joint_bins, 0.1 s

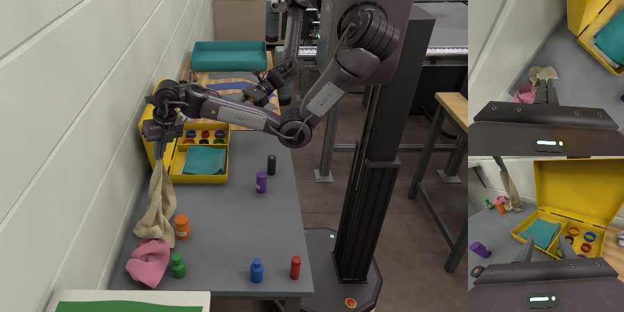R joints 46 73 -122 114 43 -4 53, 393 -200 177, 76 50 -42, 55 -84 0, 50. L joints 29 -1 -6 80 9 -94 -59, 634 183 244, 25 -1 -97, -81 -55 -21, 2. Torso joints 907. Base. Camera 394 1106 905, 1 -81 -59, -100 0 -2

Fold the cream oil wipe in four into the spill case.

128 127 127 127 129 128 128 115 128 128 127 127 134 129 123 2 133 128 128 128
